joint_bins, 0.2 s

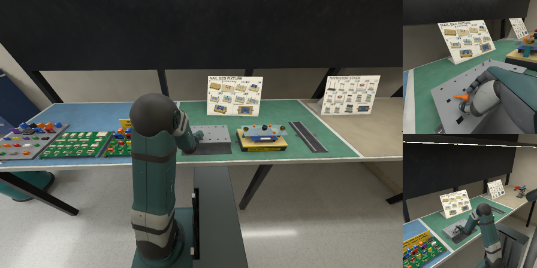R joints 103 20 134 -32 62, -23 -531 53, 40 -64 -66, -85 -53 0, 15, tips 15 26 124, 15 68 125, 6 43 75. Torso joints 609. Base. Head -92 43. Camera -62 90 648, -2 -73 -68, -100 3 0

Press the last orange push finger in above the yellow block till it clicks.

128 128 128 128 128 25 128 131 128 128 126 128 128 128 128 128 128 128 128 128 128
